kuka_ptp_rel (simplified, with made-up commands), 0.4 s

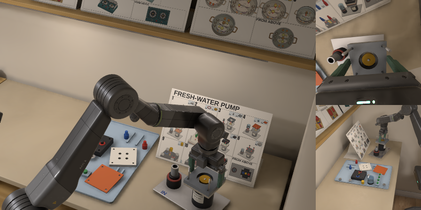R joints 44 50 63 1 64 -18, 467 -475 138, 5 -2 -100, -44 -90 0, 110. Torso joints 532. Base. Camera -711 -540 1219, 81 17 -56, 23 -97 4

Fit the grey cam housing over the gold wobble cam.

PTP_REL {A1 0.23, A2 -0.81, A3 0.97, A4 0.01, A5 -0.14, A6 -0.24}
